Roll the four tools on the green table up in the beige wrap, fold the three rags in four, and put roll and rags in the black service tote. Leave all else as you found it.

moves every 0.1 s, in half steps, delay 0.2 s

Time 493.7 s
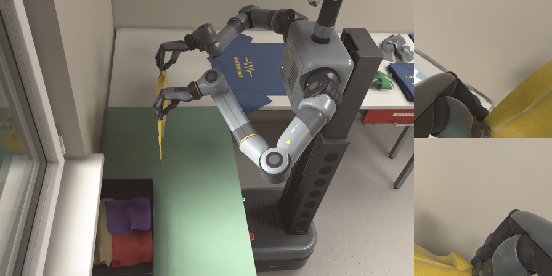C546 R475747589460585466408460507000t517538624i524547624m506549625r487547621e569733676 L481743516460588475591541497000t514456623i524450625m506449626r487452621e572733454

hold
L500502500
R500510500 L500510500
R497522500 L497522500500500497500
R497534500500498497500 L497534500
R494542501 L497542500500500497500
R494546501500498497500 L496546499501500496500e504510501
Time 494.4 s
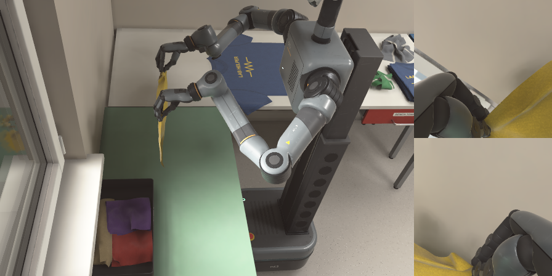C546 R475749589461585466408460507000t517538624i524547624m506549625r487547621e569734676 L481745516460588475591541497000t514456623i524450625m506449626r487452621e573734454

R494546501501498496500 L496546499e503508503
R497546500 L496546499500498497500
R497546500500500497500 L497544500500498497500
R507542501498500496500 L507542501501500496500
R517538504499500494500e513504506 L517538501501500496500
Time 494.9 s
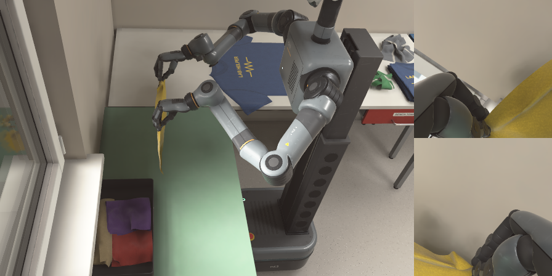C546 R473760589464587466407463505000t517538624i524548624m506549625r487547621e571739674 L479757516463589475592538498000t514456623i524450625m506449626r487452621e574737455

R529534503501498496500 L527534502501498496500
R532530503500498497500 L534532502499498494500
R534530502501498496500 L534530502
R533530504501498496500 L534530502500500497500
R533530504499498494500 L533530504501498496500
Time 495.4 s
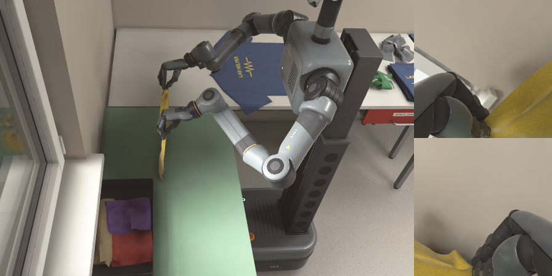C546 R478772590468588465406467504000t517538624i524548624m506549625r487547621e575742675 L485768516467591475594534499000t514456623i524450625m506449626r487452621e577741455

R534530502499498494500 L534532502499498494500e514504496
R534532502501498496500 L534532502499498494500
R534532502501498496500 L534530502499498494500
R534530502501500493500 L534532502501500493500
R533530504501500493500 L534532502499500494500
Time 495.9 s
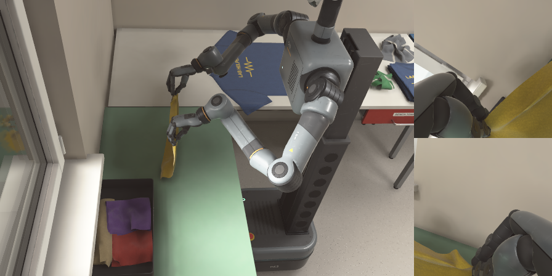C546 R487779590472589465404470502000t517538624i524548624m506549625r487547621e582743677 L493776517471592475595530500000t514456623i524450625m506449626r487452621e582744454

R533532504501498496500 L534530502501498496500
R534532502501498496500e521498509 L533530504501498496500
R536530504499498494500 L533532504499498494500
R533530504499498494500 L533532504499498494500
R533532504501498493500 L534532502501498493500
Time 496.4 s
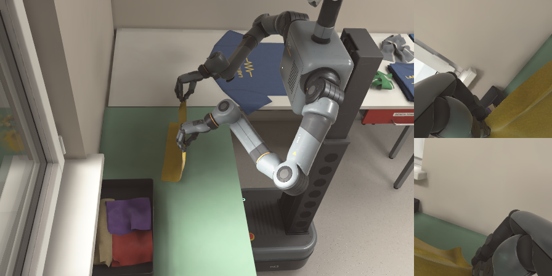C546 R497789591477591465403475501000t517539624i524548624m506549625r487547621e588744679 L503785518476594475597525502000t514456623i524450625m506449626r487452621e588747453

R533532501501498493500 L534532502501500493500e514502496
R533532501501498496500 L533532501499500494500
R533532504501498496500 L533532501499498494500
R533532504499498494500t504531485 L533532504502498494500
R533532504501498493500 L533532504502498494500
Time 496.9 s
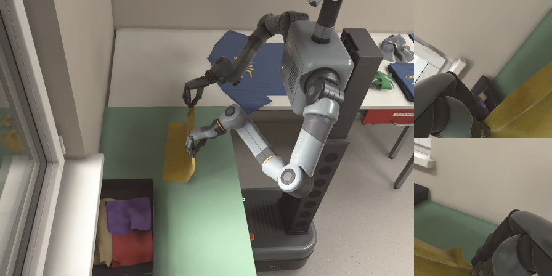C546 R506798592482592465402480499000t517539624i524548624m506549625r487547621e594745680 L513794518481595475598520502000t514456623i524450625m506449626r487452621e592749453

R533532504501498493500 L533532504499498494500
R532530503501498496500 L532532503499498494500
R524524502501498496500 L524524502501500496500
R517516501 L517516501500500497500
L508508499
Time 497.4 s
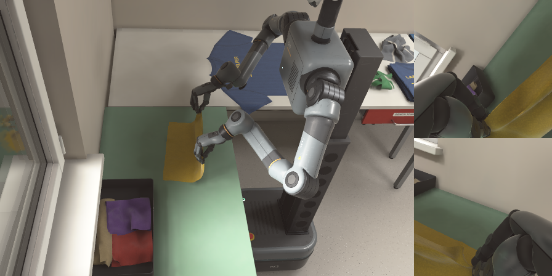C546 R516806593488593465401485497000t517539624i524548624m506549625r487547621e600746680 L522803519487596475599515505000t514456623i524450625m506449626r487452621e597752453

hold
hold
hold
hold
hold
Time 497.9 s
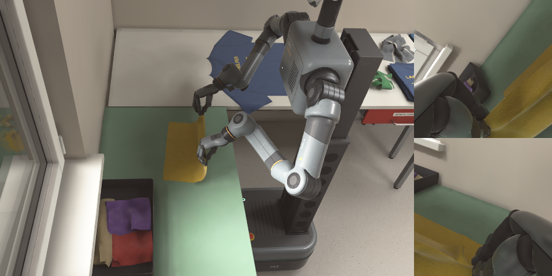C546 R518808593489593465401487496000t517539624i524548624m506549625r487547621e601746680 L524805519488596475599514505000t514456623i524450625m506449626r487452621e598752453

hold
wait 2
R496504502 L492502501500500497500
R490510502500502497500 L483504502
R483516502e483504496 L476504501500502497500e480496502
R480518502501502496500 L470506502500504497500
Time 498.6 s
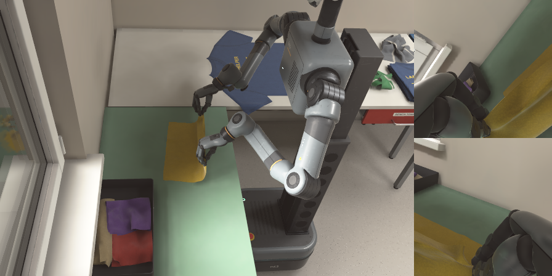C546 R517809593489593465401487496000t517539624i524548624m506549625r487547621e601746680 L524805519489596475599513505000t514456623i524450625m506449626r487452621e598752454

R480518502501504496500 L466508501501502496500
R480518502501504496500 L467510502501502496500
R482518503 L472514503501502496500
R482516503500500497500 L473518501
R483516502501500496500 L476522501503502497500
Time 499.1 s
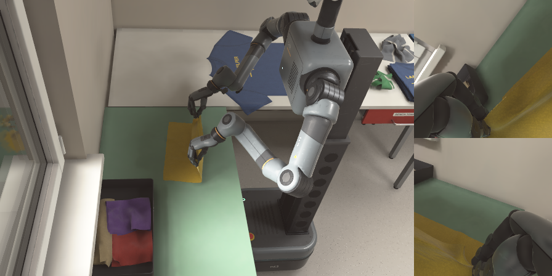C546 R513814594491593466400490499000t517539624i524548624m506549625r487547621e596748678 L516807520491597475600510503000t514456623i524450625m506448626r487452621e592752455

R482514500 L474522500503502497500
R483516502503502497500 L474522500503502497500
R483516502501502496500 L476522501503500497500
R483516502501500496500 L476522501503500497500
R482514500503500497500 L475522503503502497500
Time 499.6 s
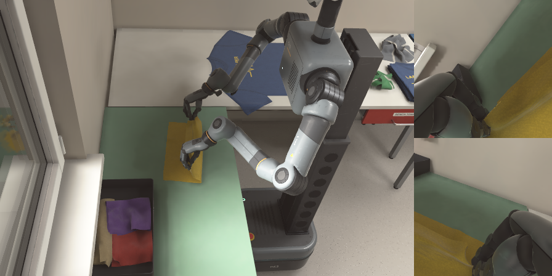C546 R508818594494594466400493499000t517539624i524548624m506549625r487547621e592750676 L509813520494597477600506501000t514456623i524450625m506448626r487452621e589753458

R483514502503502497500 L475520503503502497500e481498510
R483514502501502496500 L476522501
R483516502501500496500 L474522500501500496500
R482514500501498496500 L474522500502500494500
R482512500501500496500 L474522500502500494500
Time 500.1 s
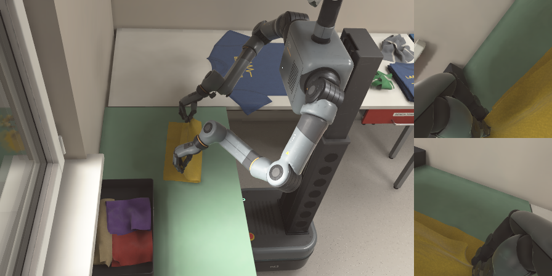C546 R503823595498595468400498500000t517539624i524548624m506549625r487547621e588751674 L502820520497598479600503501000t514456623i524450625m506448627r487452621e585754462

R483512502504500495500 L476522501
R483514502504500495500 L474520500503500497500
R482514500502500494500 L476522501504500495500
R482514500 L474522500502500494500
R483512502503498497500 L476520501
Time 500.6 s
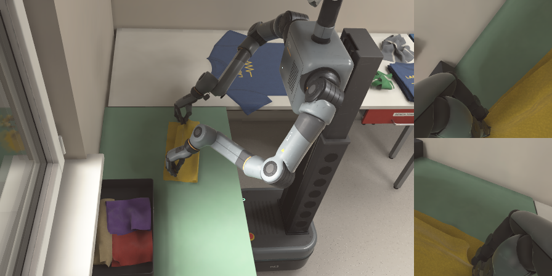C546 R498826595501595469400501499000t517539624i524548624m506549625r487547621e582751671 L495825520502598481600498501000t513456623i524450625m506448627r487452621e580755466

R487510503503498497500 L482516500503500497500
R492506501 L487510500
R496502499501500498500
hold
hold
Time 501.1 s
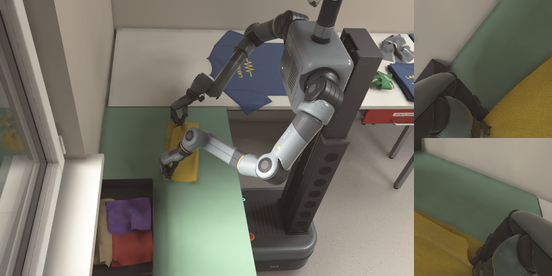C546 R494829595505595471400505499000t517539624i524548624m506549625r487547621e578752669 L490830521505598483600495501000t513456623i524450625m506448627r487452621e576756470

R502500501
hold
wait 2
R503496500502502504500
R506492499502504510500e517508501
R508488496505506517500e527516499
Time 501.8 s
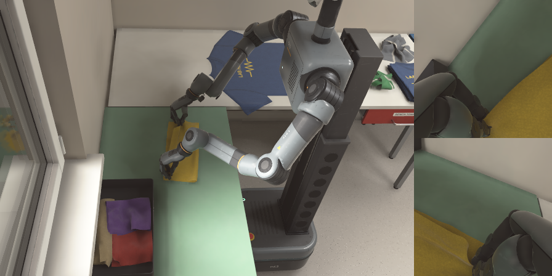C546 R494829595505596471400505499000t517539624i524548624m506549625r487547621e578751669 L490830521505598483600495501000t513456623i524450625m506448627r487452621e576756470

R511486496506506521500
R511484496507506523500
R510482498507506523500 L500500500
R510486498507506523500
R510486498507506523500
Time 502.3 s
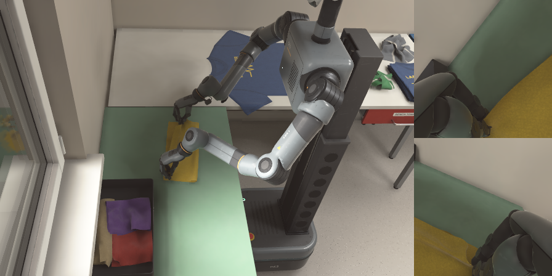C546 R496825595487596476401487503000t517539624i524548624m506549625r487547621e585756668 L490830521505598483600495501000t513456623i524450625m506448627r487452621e576756470

R508488496508506522500
R505490497508508522500e525520485
R505492497508508522500
R505492497508506522500
R504492498508506522500
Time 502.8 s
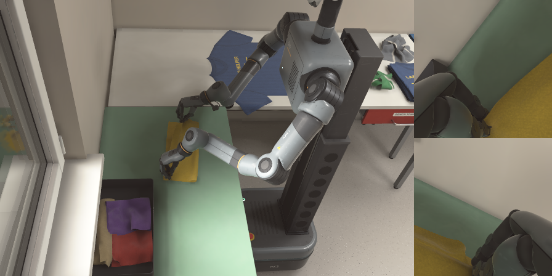C546 R498822594466593484406466508000t517539624i524548624m506549625r487547621e595762665 L490830521505598483600495501000t513456623i524450625m506448627r487452621e576756470

R505492497508506522500
R505492497511506522500
R504492498509506520500
R504494498506506515500
R503498500504504511500
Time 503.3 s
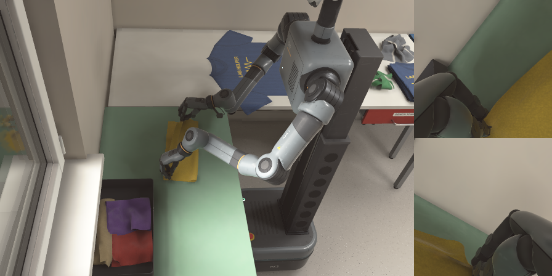C546 R498819594449586493414449508000t516538624i524547624m506549624r487547621e600766660 L490830521505598483600495501000t513456623i524450625m506448627r487452621e576756470

hold
R500498500500500503500
hold
R500500500
hold
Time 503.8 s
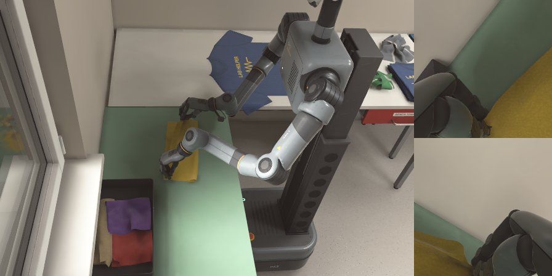C546 R499818594441581498419441509000t516538624i523547624m506549624r487547621e601768659 L490830521505598483600495501000t513456623i524450625m506448627r487452621e576756470

R497504500500506500500
R493508502502512501500
R490512502504516501500
R489514501507520501500e489518466
R489514501507522501500e486518460
R487516503504524501500
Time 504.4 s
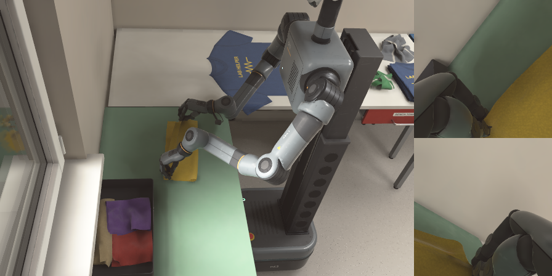C546 R497821594441580505421441515000t517538624i524548624m506549624r487547621e600770655 L490830521505598483600495501000t513456623i524450625m506448627r487452621e576756470

R487516503504524501500
R487516503504522501500
R490516502503520500500
R496518502500518497500
R500518500495514493500
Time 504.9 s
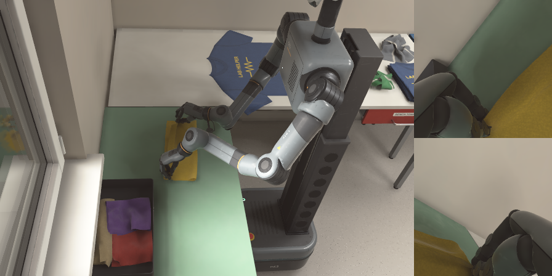C546 R494825595443579521426439529000t517538624i524548624m506549624r487547621e597775643 L490830521505598483600495501000t513455623i524450625m506448627r487452621e576756470

R503516500492510494500
R504514501494508495500
R503510500497506497500
hold
hold
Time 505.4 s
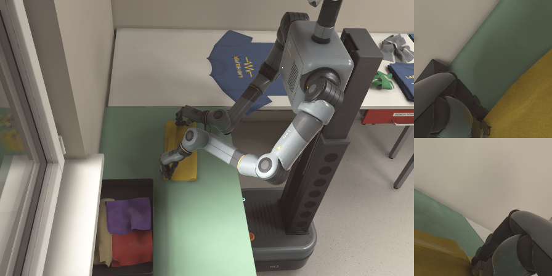C546 R494829595449583523427444539000t517539624i524548624m506549624r487547621e596777636 L490830521505598483600495501000t513455623i524450625m506448627r487452621e576756470

hold
R496498502496498492500t503527487i499486493m500494496r500502500 L497500500498502499500t507475488i499514493m500510494r500498500
R492498504491496485500t501510495i500500499m500506499r499507500 L494500501t504494496i500499499m500497498r499493500
R489498507491494482500t500489500i502518501m500516500r498525502 L493500499t503514500i502483500m500488499r498482501
R489498507491494482500t500481500i502521501m500521501r498519501 L493500499t502520501i502479500m500484499r498480501
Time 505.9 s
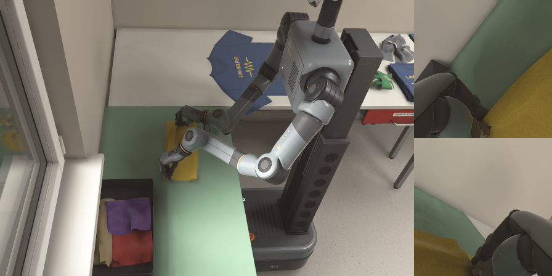C546 R494829595451584522426446540000t517539624i524549624m506549624r487548621e596777636 L489830521505598483600495500000t513455623i524450625m506448627r487452621e576756470

R491496505490496481500t501478501i502520500m500516500r499513500 L492498501t503528502i502479500m500486499r499485500
R492496504490496481500t500488500m500511500r499507499 L493498502500502500500t501517501i501489500m500488499r499492499
R490498502492496481500t500496500 L493498502t501508500m500494499r499494499
R489498504492496481500 L494500501t500501500i500500499
R489498504491494482500 L492500501t500499500i500501500
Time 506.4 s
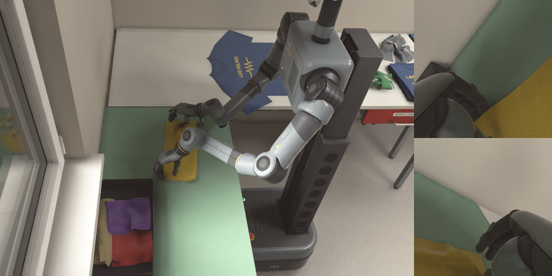C546 R492829596465593512416464540035t517520623i526572625m506571624r485569622e597776638 L487830521506598482600494500034t517479624i526427625m506430625r485431621e575756471

R491498505493496484500 L493500499500502500500
R493498502495498491500
L500500500
hold
hold
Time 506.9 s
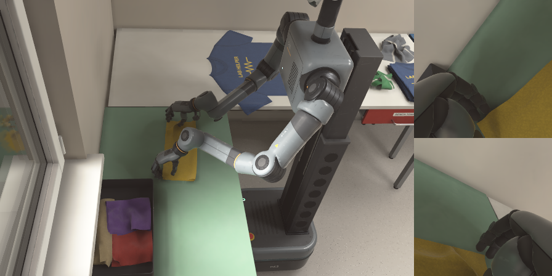C546 R490829597479598505410479539037t517520623i526573625m506573624r485573621e594776638 L486830521505598482600494498036t517480624i526427625m506427624r485427621e574755472

hold
R493500505499498494500 L496498502
R482500509498496490500 L492496501
R471500513495494488500 L486494501500502503500
R466498516496492486500e466490513 L485492503
R472488516497488487500 L489484504502502501500e491488495
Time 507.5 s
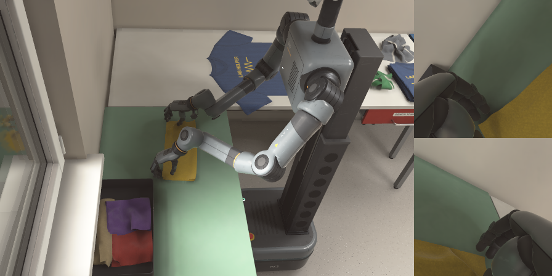C546 R487829598484599503409484538037t517520623i526573625m506573624r485573621e592776638 L485830521505598482600494498036t517480624i526427625m506427624r485427621e573755472

R480476515498488490500 L495476503502504501500
R486470514499488494500 L497470503503506503500
R489466514501486496500 L501470506504506501500
R493466515501486496500 L502472507504506501500
R496466515500488497500 L504474508504508501500
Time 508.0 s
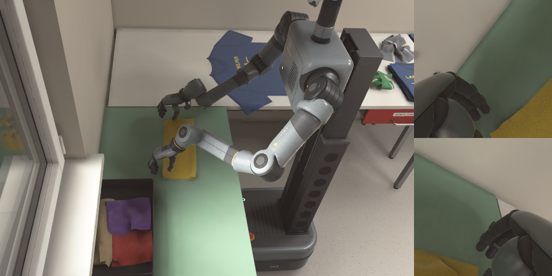C546 R482826602493600500405493530037t517520623i526573625m506573624r485573621e586773642 L482825522503599484600496495036t517480624i526427625m506427624r485426621e572753471

R502466517500488497500 L505478509504510501500
R509468518501488498500 L507480511503510500500
R510468519501490498500 L508482512503510500500
R509468520500490497500 L508480512503510503500
R508468519501490496500 L507482511503508503500
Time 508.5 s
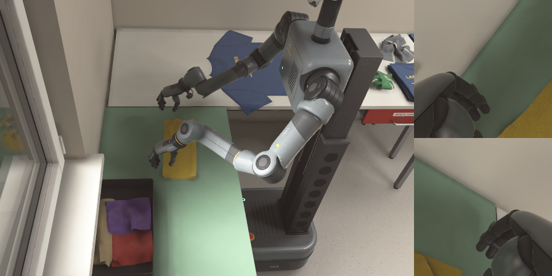C546 R481817606496600500402496518037t517520623i526573625m506573624r485573621e585770649 L483818524501599487599497487036t517480624i526427625m506427624r485426621e573751467

R509468518503490497500 L507482511503508500500
R509468518501490498500 L508482512503510500500
R509470518500490497500 L508482512504510501500
R510468519500490497500 L508482512504510501500
R509470518500490497500 L507484511504510501500
